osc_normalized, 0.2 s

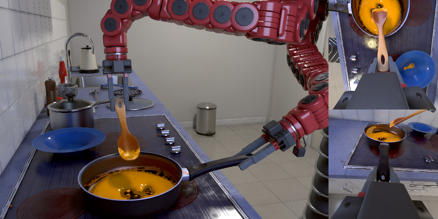R 130 529 978, 62 58 -53, 68 -73 0, 33. L 489 580 1085, -15 13 -98, 67 75 0, 29. Camera -96 1245 1315, 52 -81 -26, -84 -54 0

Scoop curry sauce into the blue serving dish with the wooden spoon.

[0.000, 0.000, 0.000, 0.000, 0.000, 0.000, 0.29, 0.000, 0.000, 0.000, 0.000, 0.000, 0.000, 1.00]
